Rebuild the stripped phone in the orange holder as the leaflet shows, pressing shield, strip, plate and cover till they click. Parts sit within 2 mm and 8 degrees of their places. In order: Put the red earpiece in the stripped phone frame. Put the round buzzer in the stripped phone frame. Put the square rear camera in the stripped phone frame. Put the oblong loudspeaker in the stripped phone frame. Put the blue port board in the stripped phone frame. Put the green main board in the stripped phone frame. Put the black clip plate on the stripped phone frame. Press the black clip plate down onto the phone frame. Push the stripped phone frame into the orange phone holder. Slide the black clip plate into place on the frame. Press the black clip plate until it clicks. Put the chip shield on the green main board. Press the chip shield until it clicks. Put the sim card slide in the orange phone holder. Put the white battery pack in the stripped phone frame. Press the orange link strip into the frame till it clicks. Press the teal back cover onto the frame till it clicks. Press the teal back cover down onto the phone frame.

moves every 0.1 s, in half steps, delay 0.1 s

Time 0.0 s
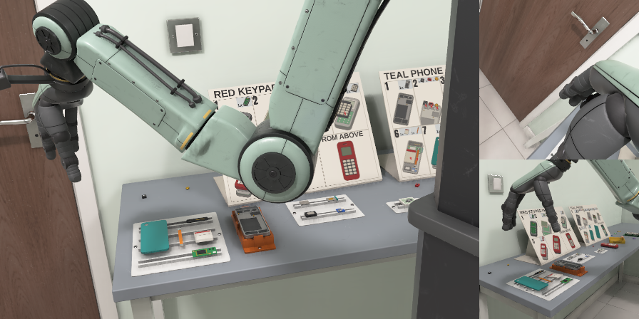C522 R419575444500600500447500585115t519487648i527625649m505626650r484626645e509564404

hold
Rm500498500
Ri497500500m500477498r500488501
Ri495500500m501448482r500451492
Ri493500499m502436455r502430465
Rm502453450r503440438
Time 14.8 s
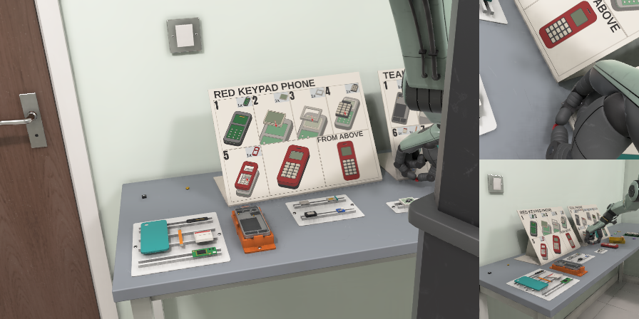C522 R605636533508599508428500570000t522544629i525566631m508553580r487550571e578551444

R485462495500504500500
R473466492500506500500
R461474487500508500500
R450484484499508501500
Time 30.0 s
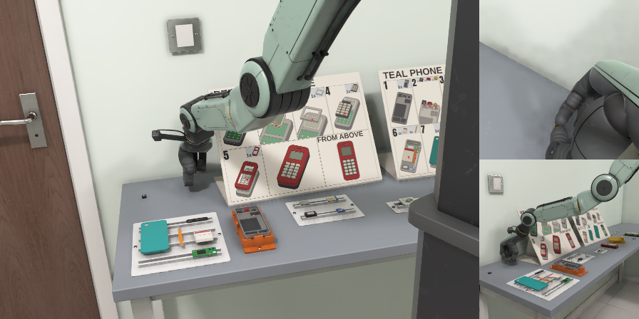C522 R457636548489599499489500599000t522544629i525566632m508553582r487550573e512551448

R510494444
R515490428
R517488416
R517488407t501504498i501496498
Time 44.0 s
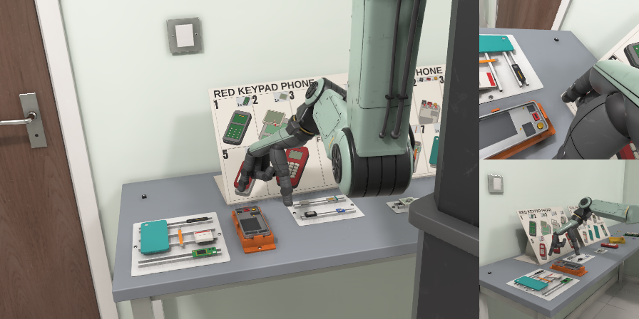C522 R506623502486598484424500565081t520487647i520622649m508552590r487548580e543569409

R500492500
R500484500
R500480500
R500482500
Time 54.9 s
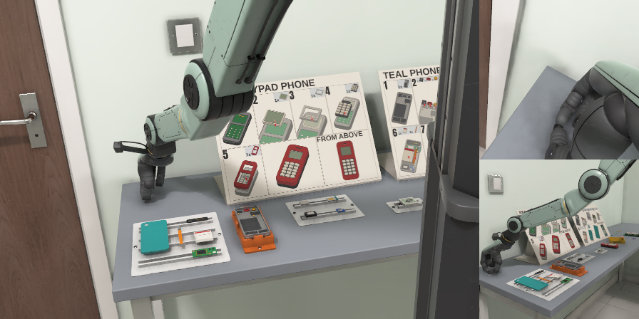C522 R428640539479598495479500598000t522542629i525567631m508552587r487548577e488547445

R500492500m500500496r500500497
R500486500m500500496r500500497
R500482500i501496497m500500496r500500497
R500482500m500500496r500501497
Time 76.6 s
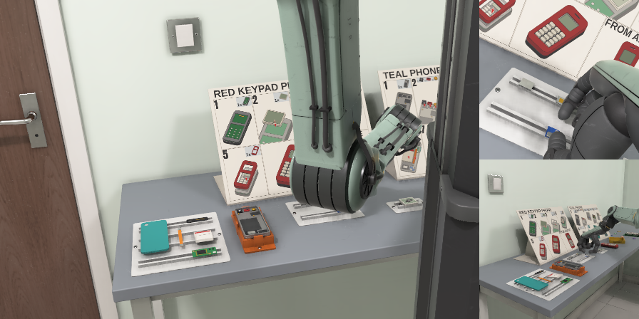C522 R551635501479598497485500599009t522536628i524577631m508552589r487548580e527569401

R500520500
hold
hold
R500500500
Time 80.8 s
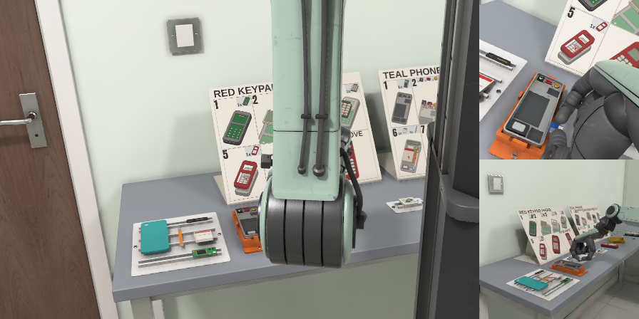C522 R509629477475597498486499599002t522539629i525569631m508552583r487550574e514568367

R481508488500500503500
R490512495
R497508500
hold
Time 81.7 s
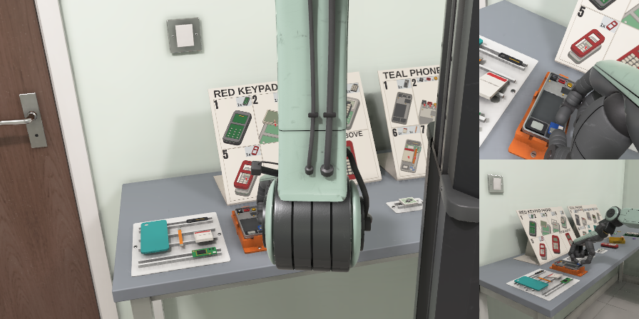C522 R505632475473596497486499599002t522539629i525569631m508552583r487550574e515567364

R500502500499500499500
R500502500
hold
Rt501502500
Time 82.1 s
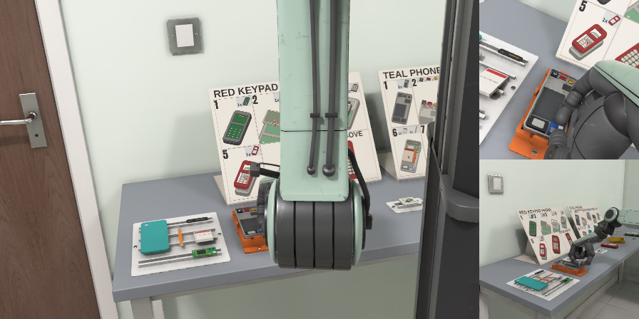C522 R505633475474597495487501599002t522539629i525569632m508552583r487550574e516567364

Rt500501500i500499499
R500500500t500499500i500501500
hold
Rt500498500i500501500
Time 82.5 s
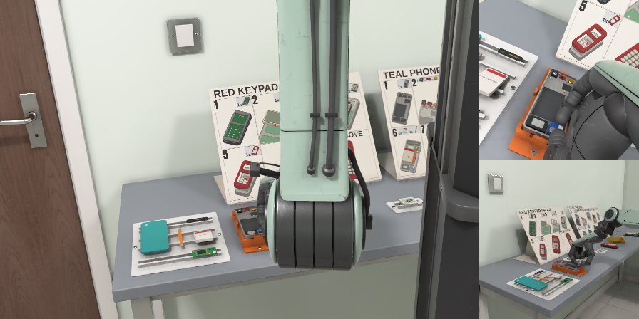C522 R505633475474597495487501599002t523539629i525569631m508552583r487550574e516567364

Ri500502500
Rt500496500i500504500
Rt500494500i499507499m500500502r500500502
Rt500494500m500500504r500499504
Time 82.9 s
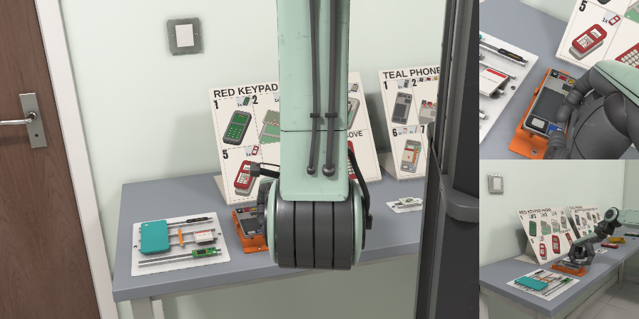C522 R505633475474597495487501599008t523535628i525574631m508552583r487550574e516567364

Rt500498500m500500505r500499505
Rt500501500m500500504
R500492500t500503500m500500503r500500502
R500484500t500503500
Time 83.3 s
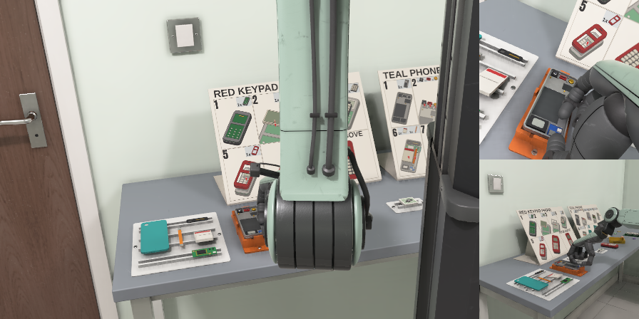C522 R505632475474597495487501599011t522534628i524577630m508552589r487549579e516567364

R503482500i500499500r500500501
R506484500
R508488500
R511492500
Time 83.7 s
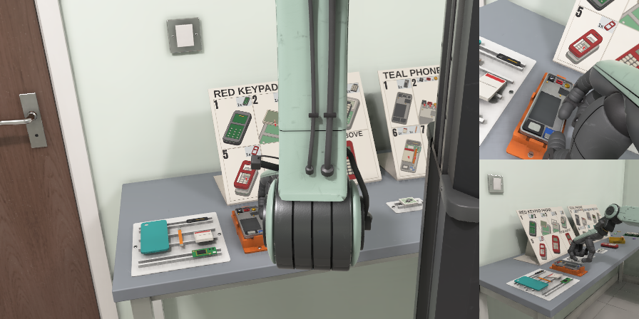C522 R506629475474597495487501599009t523536628i524576630m508552589r487549580e515567364

R514494503
R515496505
R510498502
hold
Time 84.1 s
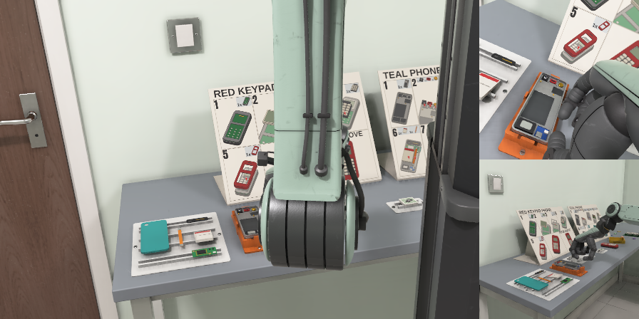C522 R509628476474596495487501599009t523536628i524576630m508552589r487549580e514567365

hold
R494500511500504500500t499498500i499503500
R488502525500508500500t500494500i499506500
R483504532500512500500t500491501i499509500
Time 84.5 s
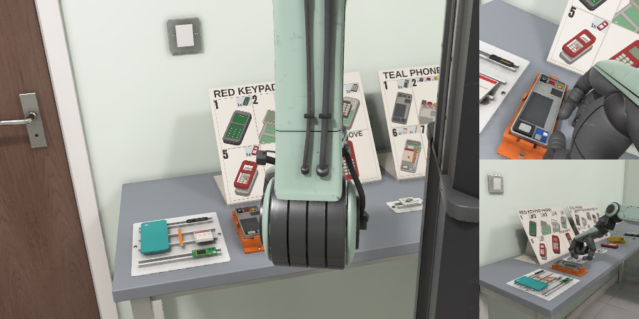C522 R507628478474596496489501599013t522534628i523579631m508552589r487549580e516568366

R480504535500520500500t500489501i499510500
R479502539500526497500i499508500
R476502542500530497500
R473502542501534499500
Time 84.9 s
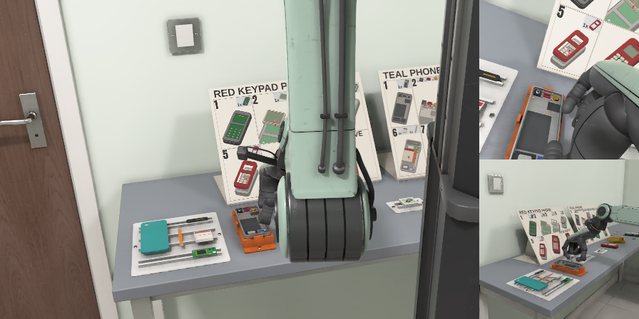C522 R503629487475597500508502600028t522523629i522590631m508552589r487549580e519569371

R472502540501536499500
R470502536501534499500
R471504527501532499500
R470500517501530499500
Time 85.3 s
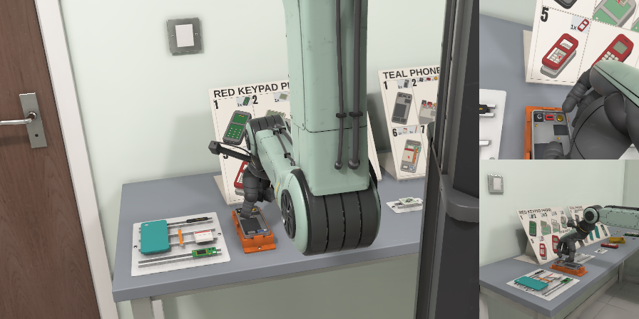C522 R497630494477597506530501595029t522523629i522590631m508552589r487549580e522569375

R469500505500528500500
R468500495500528500500
R468500483500530500500
R468500472500532500500
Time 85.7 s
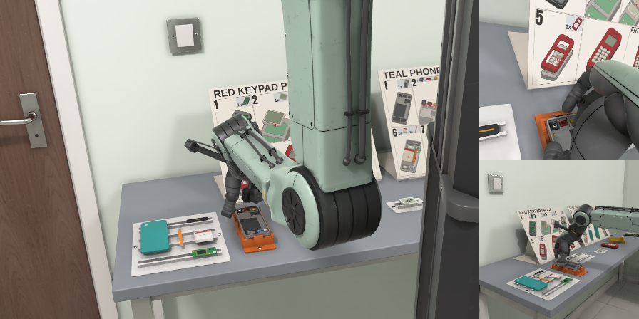C522 R491630495479597512551501586029t522523629i522590631m508552589r487549580e523570380

R471500466499534499500
R474498464499536499500
R476498462497536500500
R477498461497534500500
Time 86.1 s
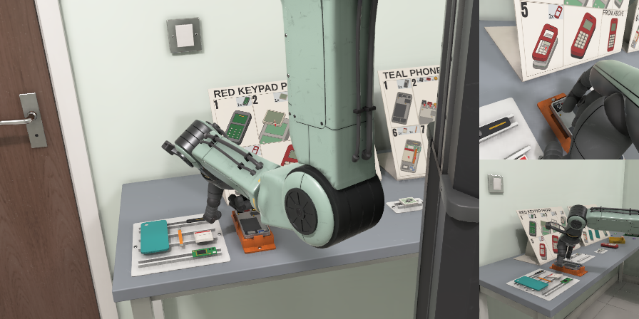C522 R485629488484597517572500569029t522523629i522590631m508552589r487549580e524570382

R480498458497534500500
R482500457497536500500
R480500455497536500500
R479498454494536500500
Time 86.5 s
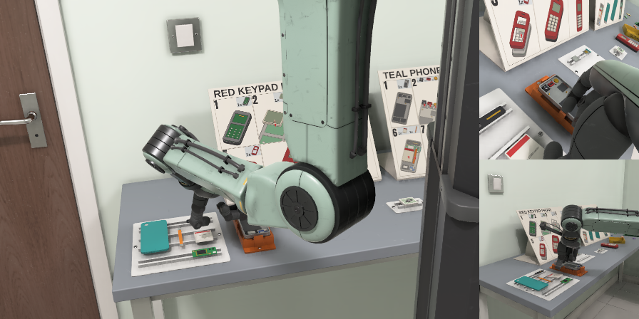C522 R481629479489597521588499548029t522523629i522590631m508552589r487549580e522570386

R478498453494534500500
R479500454496532501500
R480502455496528501500
R481506463494522500500
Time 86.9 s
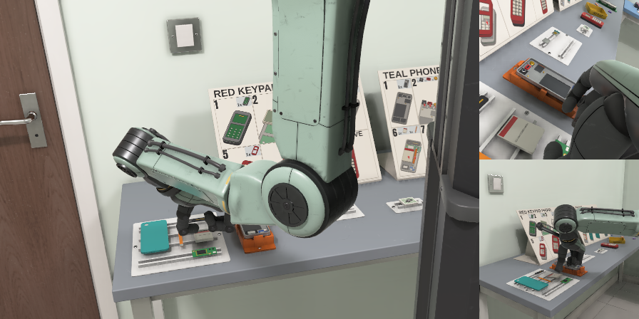C522 R476628469495597522597500524029t522523629i522590631m508552589r487549580e518570390

R485510470494518500500
R491514481497512500500
R496516490
R500512497499502501500
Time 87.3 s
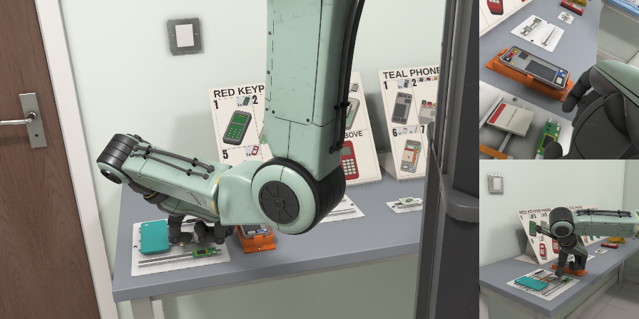C522 R474630463498598522599499512029t522523629i522590631m508552589r487549580e515570392

R501504499
hold
hold
R500516500
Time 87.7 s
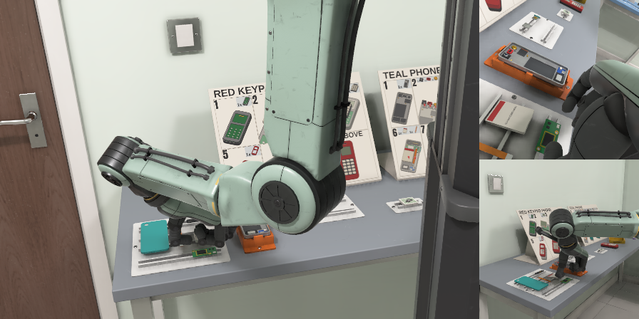C522 R474631463497598521599500512029t522523629i522590631m508552589r487549580e515570392

R500532500
R500532500
R500524500
R500514500
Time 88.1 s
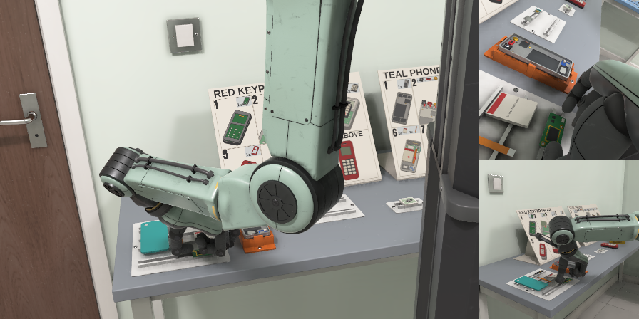C522 R474638463498598521599500512029t522523629i522590631m508552589r487549580e514570393

hold
Rt500499500
hold
R500502500499500499500t499499500
R500502500
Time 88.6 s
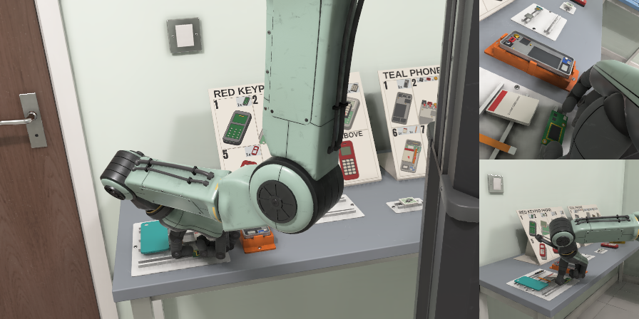C522 R474638463497598521599500512029t522523628i522590630m508552589r487549580e514570393

R500502500497500500500
Rt499499501
hold
hold
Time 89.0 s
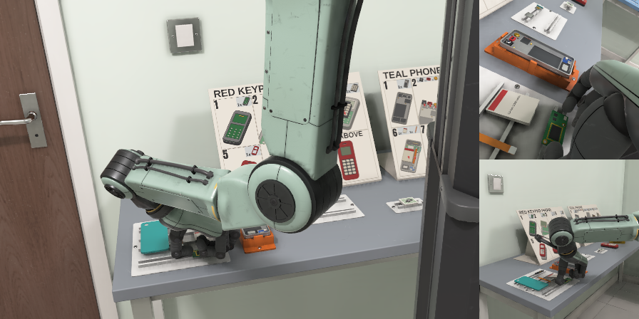C522 R474638463497598520599500512029t522523628i522590630m508552589r487549580e514570393

R500502500501500499500
R500504500504500499500
hold
Rt500498501
hold
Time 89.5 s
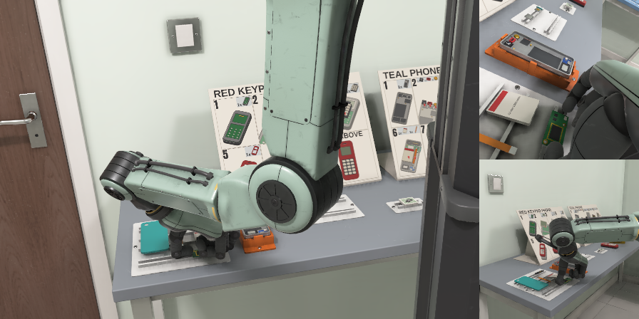C522 R474638463497598522599500512029t521523628i522590630m508552589r487549580e514570393

hold
R501504499497500500500
R501504499496500498500t500498502
hold
hold
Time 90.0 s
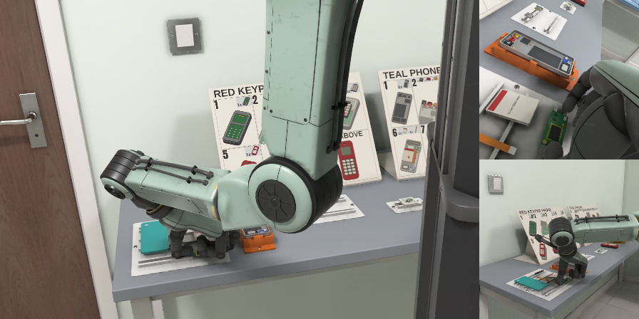C522 R474638463497598520599500512029t522523628i522590630m508552589r487549580e514570393

R500504500501500499500
R500504500503500500500
hold
hold
Rt500503501i500497500
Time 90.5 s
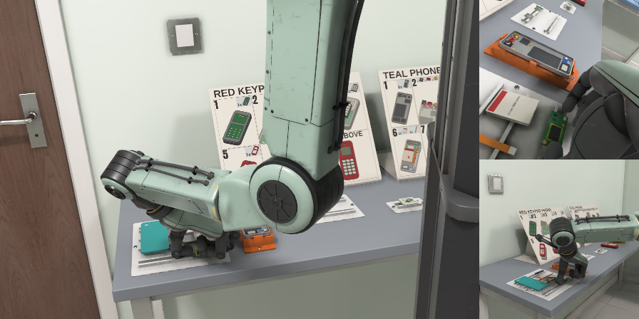C522 R474638463497598521599501512029t522523629i522590630m508552589r487549580e514570393

Rt500505500i500495500
Rt500501500
Rt500498500i500498500
Rt500501500i500498499m500500499r500500499
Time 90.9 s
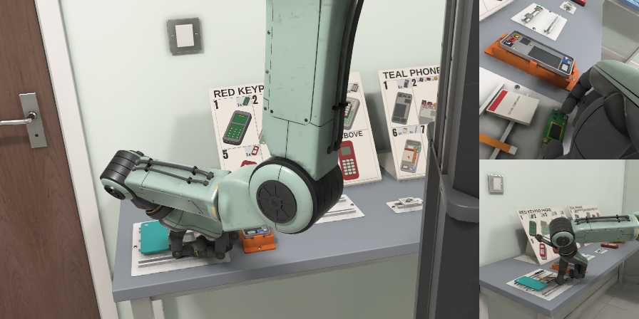C522 R474638463497598521599500512026t522525628i522587631m508552589r487549580e514570393

Rt500502500m500500497r500500497
R500500500m500500496r500500496
R500494500i501497499m500500496
R501486501t500502500m500500496r500501497
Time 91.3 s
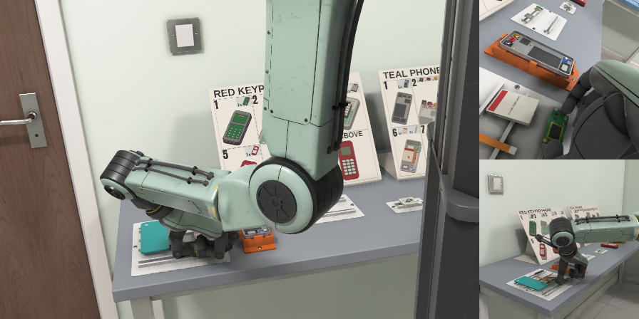C522 R474638463497598521599500512024t522526628i522586630m508552585r487549576e514570393

R501480499i500498500
R501484499i500500501m500500505r500500504
Rt500504500i500497501
Rt500504500i500496500
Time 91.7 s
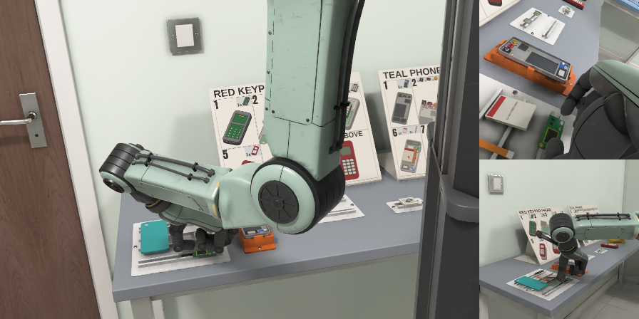C522 R474635463497598521599500512021t522527628i523584630m508552586r487549577e514570392

Rt500504500i500495500
Rt500503500i501495500
Ri501495500
Rt500502500i501495500
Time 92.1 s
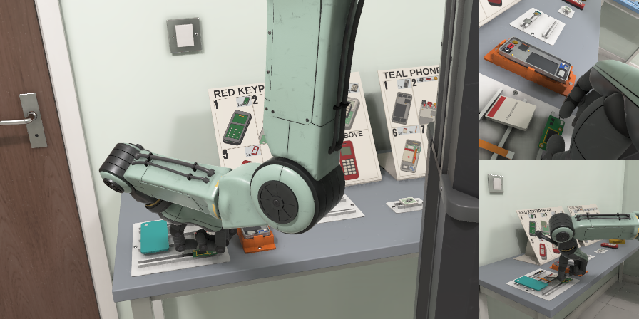C522 R474635463497598521599500512013t522533628i524577630m508552589r487549579e514570393

Rt499503500i500495500
Rt500503500i500495500
R500502500t500504500i500495500e500494500
Rt500504500i500495500e499484501
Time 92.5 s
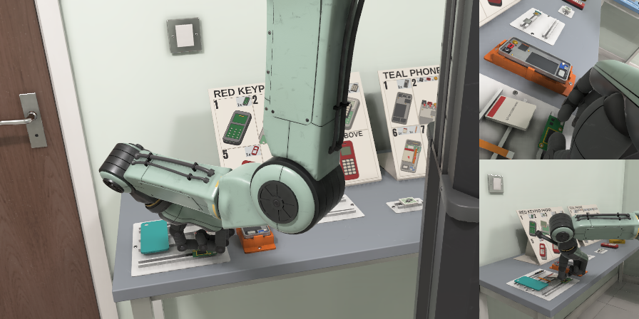C522 R474635463497598521599500512008t522535629i524572630m508552589r487549579e514570393

R500500500t500504500i501495500e497476503
Rt500503500i501495500e497476503
R500498500t500503500i501495500
Rt500504500i500496500
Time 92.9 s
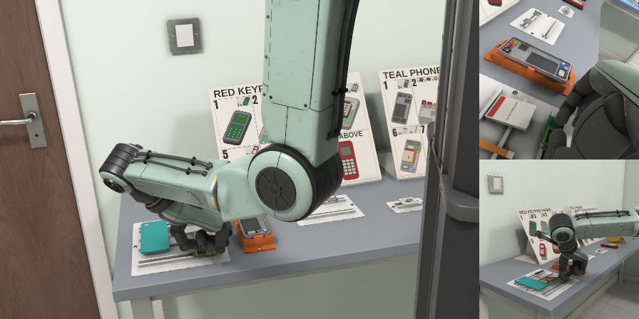C522 R474635463498598521599500512000t522540629i525565631m508552589r487549579e514565393

Rt500505500i500497500
R500500500t500505500
Rt500505500
Rt500505500
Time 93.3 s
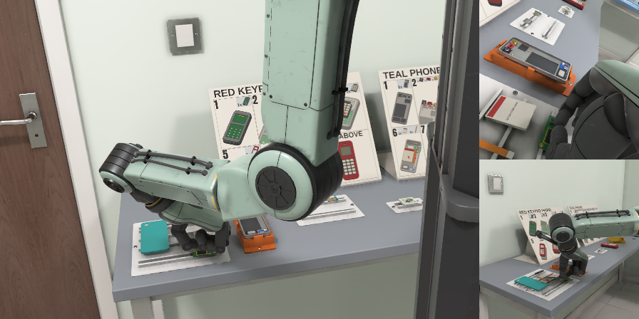C522 R474635463497598521599500512000t522545629i525563631m508552589r487549579e514565393

R500496500t500500499i499505500
R500486500t500495500i499508500
R501478499t500491500i499510500
R500478497t500489500i499511500
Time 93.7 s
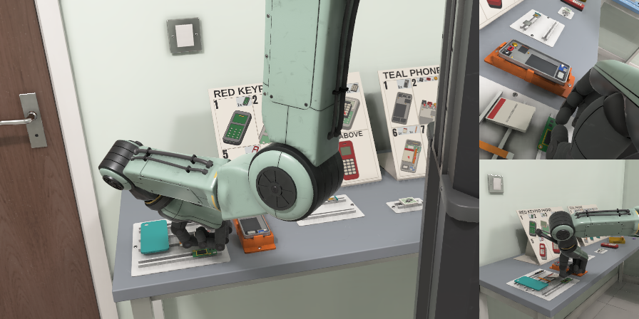C522 R474633463497598521599500512000t522544629i524569631m508552589r487549579e514565393

R500482497t500489500i499511499
R500490492t500489500i498511499
R500496489t500489501i498511500
Rt500490501i499509500
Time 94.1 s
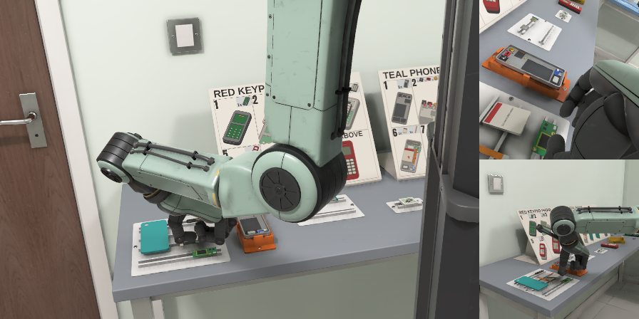C522 R474629461497598521599500512018t522530629i523583630m508552589r487549579e515566392

Rt500494500
R500500500
hold
hold
R498502504
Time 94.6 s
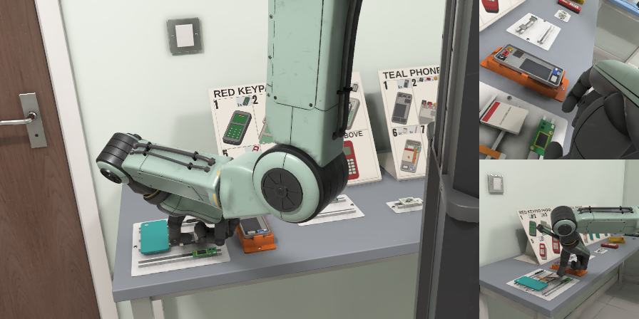C522 R474629461497598521599500512029t522523629i522590630m508552589r487549579e515566392

R497508508
R498514507499502499500
R500518506
R500526503500502500500
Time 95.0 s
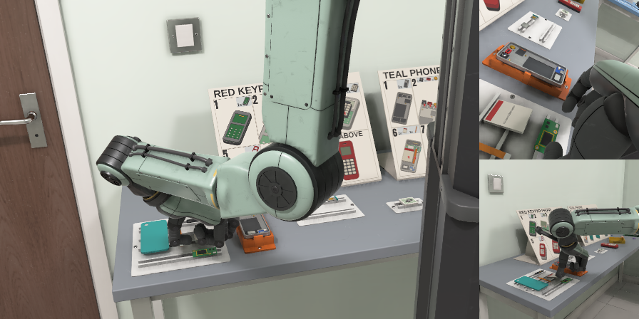C522 R474632462498598520599499511029t522523629i522590630m508552589r487549579e514565393

R501530501499504501500
R500526500
R500518500
R500510500
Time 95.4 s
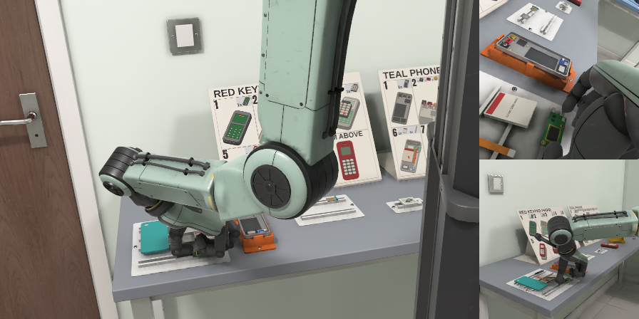C522 R474638463498598520600500509029t522523629i522590630m508552589r487549579e512565394

R500504500
hold
hold
R500502500503500500500
hold
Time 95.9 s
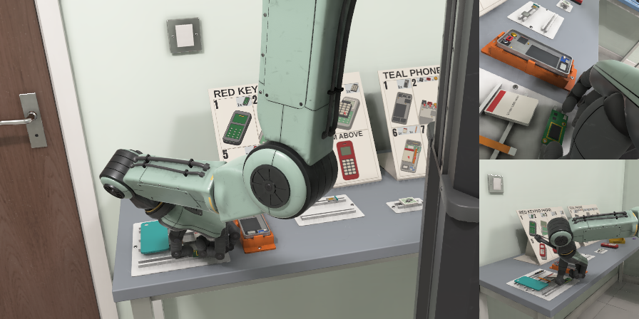C522 R474638463498598521600500509029t522523629i522590630m508552589r487549579e512565394

hold
Rt499499500
R501502501497500500500i499500501
hold
